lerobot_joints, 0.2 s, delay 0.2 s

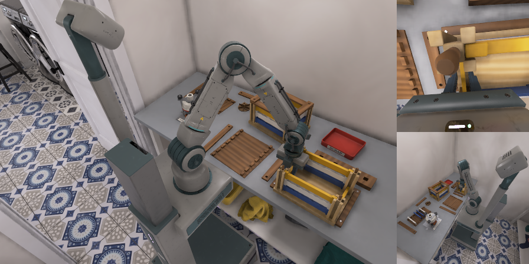R joints 11 33 -40 125 37 35 -78, 346 -286 54, -1 0 -100, 1 -100 0, 26. Torso joints 542. Base. Camera -327 -549 975, 47 55 -69, 67 -73 -13
{"j1.pos": 11.3, "j2.pos": 32.5, "j3.pos": -40.0, "j4.pos": 124.9, "j5.pos": 36.5, "j6.pos": 34.7, "j7.pos": -78.3, "grip.pos": 24, "t1.pos": 542.1, "forward.pos": 0.0, "left.pos": 0.0, "turn_left.pos": 0.0}

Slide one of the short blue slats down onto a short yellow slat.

{"j1.pos": -0.2, "j2.pos": 21.8, "j3.pos": -52.9, "j4.pos": 121.2, "j5.pos": 23.1, "j6.pos": 47.6, "j7.pos": -67.0, "grip.pos": 24, "t1.pos": 542.5, "forward.pos": -0.2, "left.pos": 0.0, "turn_left.pos": 0.0}
